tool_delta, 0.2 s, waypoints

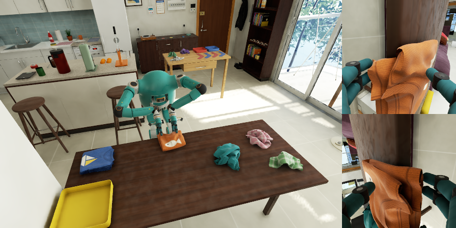R -122 955 1054, 21 53 -82, -12 85 52, 73, tips 0 -47 146, 12 44 147, -12 44 146. L -1 955 1076, 15 53 -84, 11 -85 -52, 83, tips 0 52 146, 12 -49 147, -12 -48 147. Base. Camera 959, -3 58 82, 100 5 0

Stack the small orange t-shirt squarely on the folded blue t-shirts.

R499496495500500500488t500505500i500492500m500492500 L500504495500500500488t500495500i500508500m500508500 B500500500
